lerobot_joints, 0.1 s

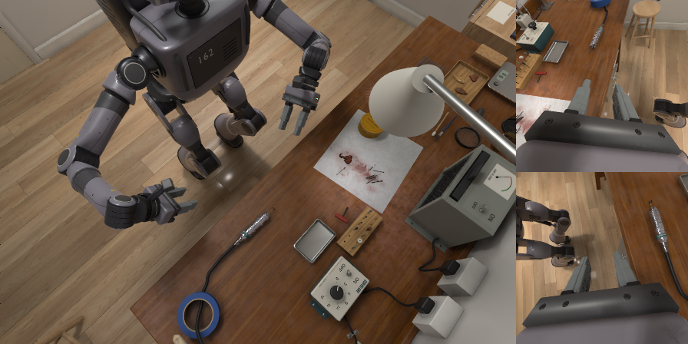R joints 44 71 -20 90 -66 101 -68, 417 -386 108, 8 64 -76, 100 -6 5, 44. L joints 63 18 -44 102 70 -76 156, 484 -24 133, 28 -73 -62, -95 -13 -27, 42. Torso joints 211. Camera 738 -443 913, -27 29 -92, 72 69 1
{"right_j1.pos": 44.4, "right_j2.pos": 70.6, "right_j3.pos": -19.7, "right_j4.pos": 89.5, "right_j5.pos": -65.9, "right_j6.pos": 101.0, "right_j7.pos": -68.0, "right_grip.pos": 46, "left_j1.pos": 62.6, "left_j2.pos": 18.2, "left_j3.pos": -44.3, "left_j4.pos": 102.1, "left_j5.pos": 70.0, "left_j6.pos": -76.4, "left_j7.pos": 156.2, "left_grip.pos": 44, "t1.pos": 211.1}

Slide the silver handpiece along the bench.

{"done": true}
